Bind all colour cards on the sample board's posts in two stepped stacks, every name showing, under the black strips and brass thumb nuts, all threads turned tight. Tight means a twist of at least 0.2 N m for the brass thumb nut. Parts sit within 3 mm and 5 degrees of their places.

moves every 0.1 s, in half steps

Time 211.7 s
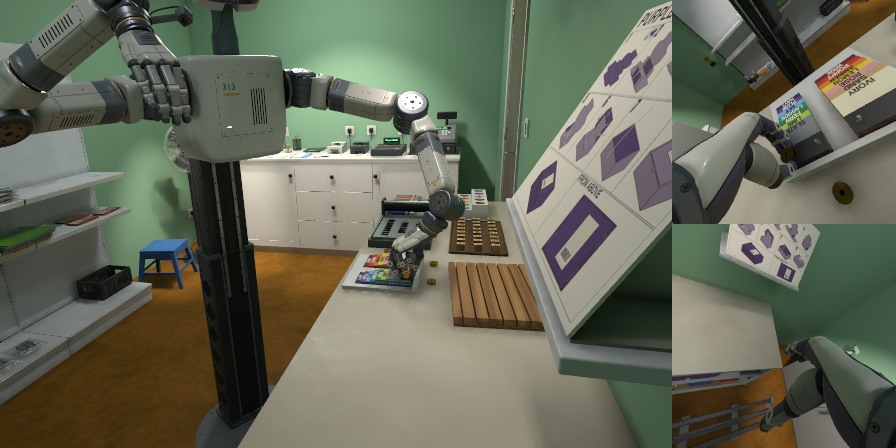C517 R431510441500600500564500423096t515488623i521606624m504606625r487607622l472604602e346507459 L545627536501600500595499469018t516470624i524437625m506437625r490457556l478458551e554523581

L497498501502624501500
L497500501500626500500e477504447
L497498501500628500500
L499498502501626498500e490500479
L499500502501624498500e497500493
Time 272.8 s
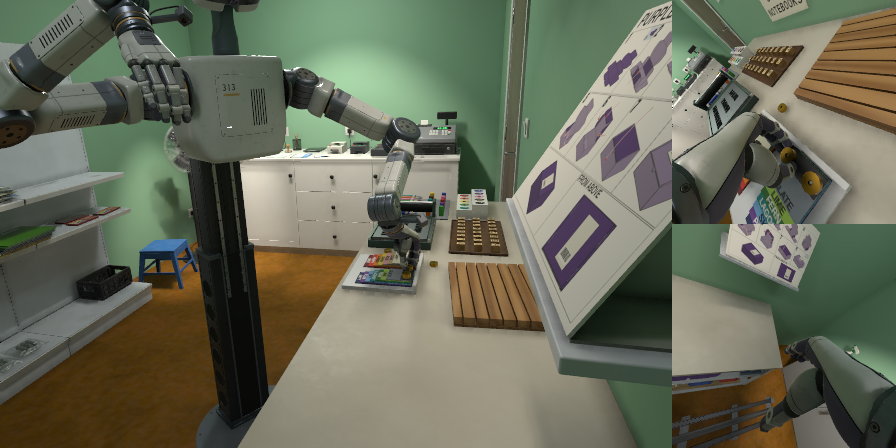C517 R431510442500600500564500423096t515488623i521606624m504606625r487607622l472604602e346507458 L549627549500600500440500420019t515470624i524436625m506436625r490460564l479461558e550542599

L500500500500502500500t501489497r500500497e502492497
L500500500500536500500t501488497i499505499m500507497r500500497l501500497e509482508
L502500501500578500500i500506499
L502500501500604500500m500508497r500500497
L502500501500610500500t500487496r500500497l500500498e519458548
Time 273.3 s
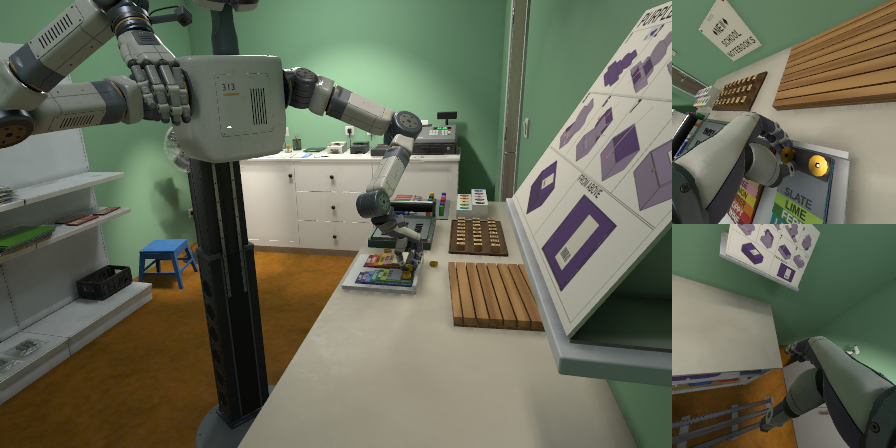C517 R431510442500600500564500423096t515488623i521606624m504606625r487607622l472604602e346507459 L549627549500600500407500463018t516470624i524437625m506437625r491460560l480461554e552538603

L503500499499610502500l500500498
L503500499499610502500r499499497l500499498e515450562
L503500499498610499500t500486496
L501500498498612499500e508450565
L501500498500610500500r500499499l500499499
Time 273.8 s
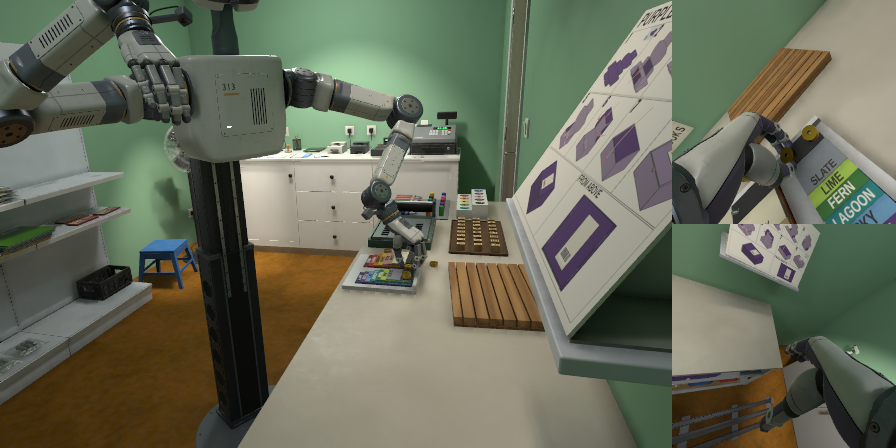C517 R431510442500600500564500423096t515488623i521606624m504606625r487607622l472604602e346507459 L549627549500600500418500557018t516470624i524437625m506438625r490459557l479460552e556526618

L501500498499610502500
L501500498499610502500
L501500498499610502500m500506498r500499499l500499499
L501500498499610502500
L502498497499608502500
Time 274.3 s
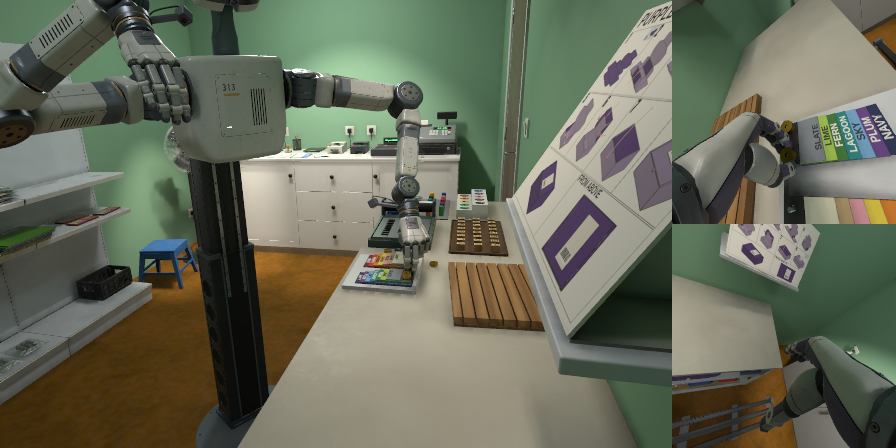C517 R431510442500600500564500423096t515488623i521606624m504606625r487607622l472604602e346507459 L549627549500600500501500600018t516470624i524437625m506437625r490458556l478458550e557516624

L501500498499576502500
L501500498500534500500t499488496r499499500
hold
L499498497500500500500
hold
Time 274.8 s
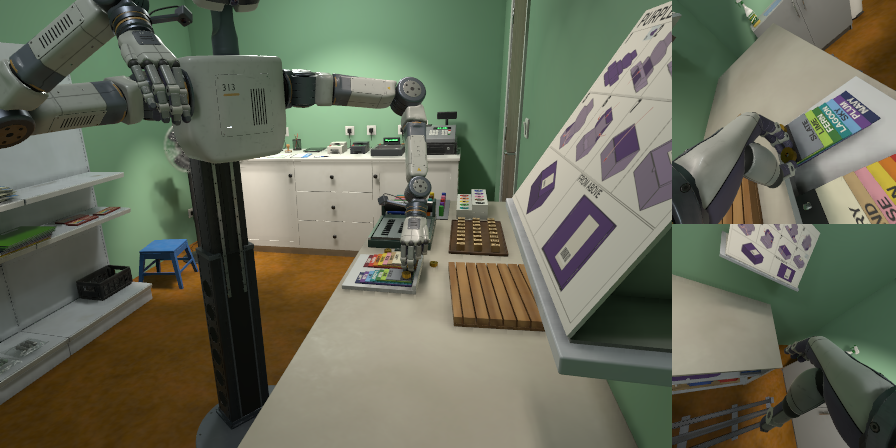C517 R431510442500600500564500423096t515488623i521606624m504606625r487607622l472604602e346507458 L549627549500600500525500597018t517470624i524437625m506437625r489457556l478458550e558513619

L501500498t498487496
L499500497500516500500
L499498497500556500500e504502472
L498498496500592500500e502518468
L499500497502610501500e499538461
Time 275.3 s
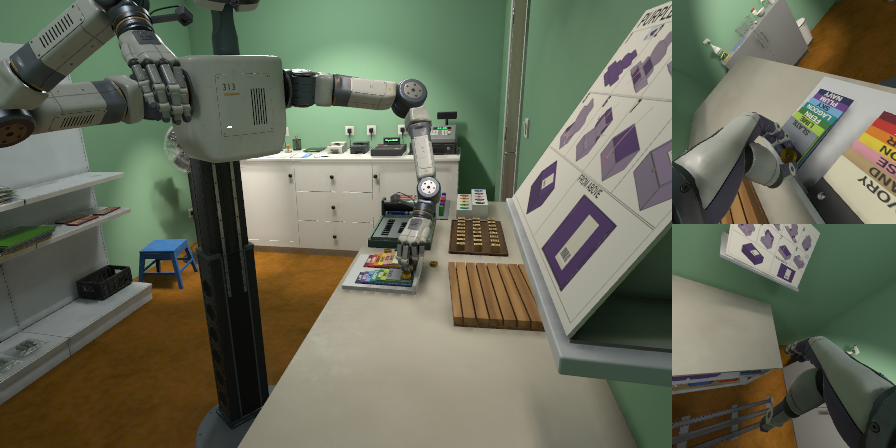C517 R431510442500600500564500423096t515488623i521606624m504606625r487607622l472604602e346507459 L549627549500600500563500577018t517470624i524437625m506438625r489457556l478458550e559514615

L499500497502596501500t496487496e497536460
L501500498502558501500
hold
hold
Lt493487496i499505498
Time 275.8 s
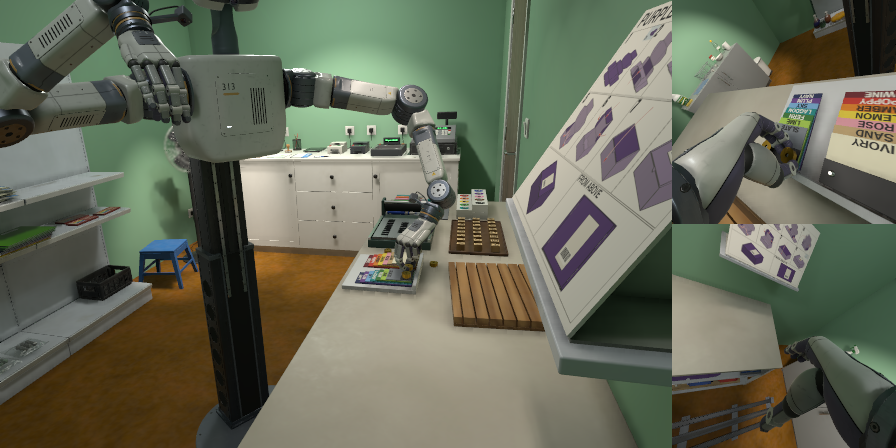C517 R431510442500600500564500423096t515488623i521606624m504606625r487607622l472604602e346507459 L549627549500600501586500551017t519470624i524437625m506438625r489457556l478458550e558519610

hold
hold
L499500497498550499500t492487496m501505498
L499500497498590499500
L499500497500574500500
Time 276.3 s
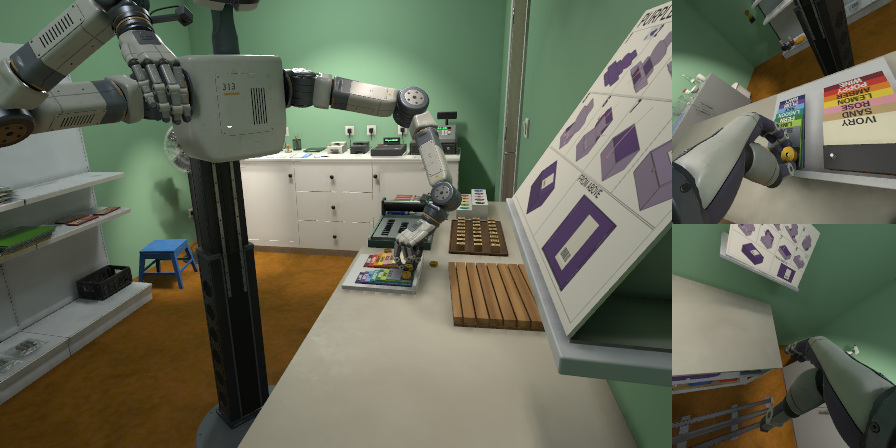C517 R431510442500600500564500423096t515488623i521606624m504606625r487607622l472604602e346507459 L549627548500600499599500516017t514469624i524435625m507439625r489457556l478458550e558520603

hold
Li499508498m500503499
L498498503500502500500
hold
hold
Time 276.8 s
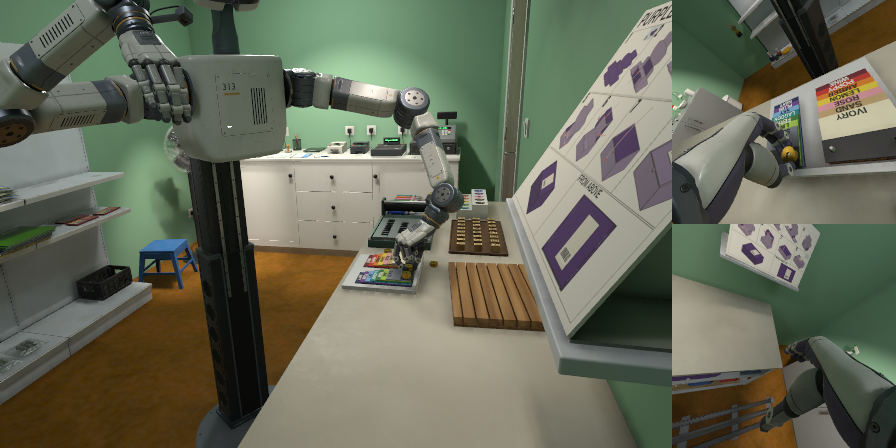C517 R431510442500600500564500423096t515488623i521606624m504606625r487607622l472604602e346507459 L549627548500600500599500510017t514469624i524435625m506439625r489457556l478458550e558520600

Lt499488497
L498500503503524499500
L498500503500566500500
L498500503500598500500e490512434
L498500503500612500500
